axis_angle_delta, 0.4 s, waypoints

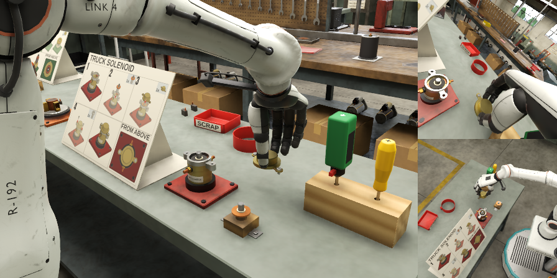R 633 -24 113, 3 3 -100, 96 28 4, 39, tips 21 37 176, 30 97 178, 5 97 178, -18 92 173, -39 94 155. Base. Camera -64 -349 499, 75 51 -42, 55 -84 -4

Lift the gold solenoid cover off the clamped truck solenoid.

position: 0.1 -0.2 -6.7; rotation: -0.91 -0.41 -0.06 0.8; gripper: 2.4; thumb: 0.3 3.1 -0.9; index: -0.1 -1.8 -0.5; middle: 0.1 -1.0 -0.3; ring: 0.0 0.0 0.0; little: 0.0 0.0 0.0
base: 0.0 0.0 0.0
